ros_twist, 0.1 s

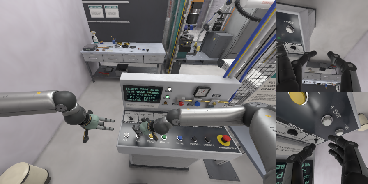R 482 -8 1010, 42 45 -79, -73 68 -1, 35, tips 0 -27 145, 23 26 147, 0 25 147, -23 26 147. L 451 252 1081, 34 0 -94, 0 100 0, 30, tips 0 25 145, 23 -101 131, 0 -23 147, -23 -99 132. Base. Head 0 42. Camera 139 1 1638, 74 0 -67, 0 -100 0

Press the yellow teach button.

right_twist: {linear: {x: -0.012, y: -0.228, z: -0.007}, angular: {x: 0.00, y: 0.09, z: 0.00}}
right_gripper: {position: 0.035}
right_thumb: {thumb_x: 0.000, thumb_y: 0.000, thumb_z: 0.000}
right_index: {index_x: 0.000, index_y: 0.000, index_z: 0.000}
right_middle: {middle_x: 0.000, middle_y: 0.000, middle_z: 0.000}
right_ring: {ring_x: 0.000, ring_y: 0.000, ring_z: 0.000}
left_twist: {linear: {x: 0.000, y: 0.000, z: 0.000}, angular: {x: 0.00, y: 0.00, z: 0.00}}
left_gripper: {position: 0.030}
left_thumb: {thumb_x: 0.000, thumb_y: 0.000, thumb_z: 0.000}
left_index: {index_x: 0.000, index_y: 0.000, index_z: 0.000}
left_middle: {middle_x: 0.000, middle_y: 0.000, middle_z: 0.000}
left_ring: {ring_x: 0.000, ring_y: 0.000, ring_z: 0.000}
cmd_vel: {linear: {x: 0.000, y: 0.000}, angular: {z: 0.00}}
head: {pan: 0.00, tilt: 0.00}
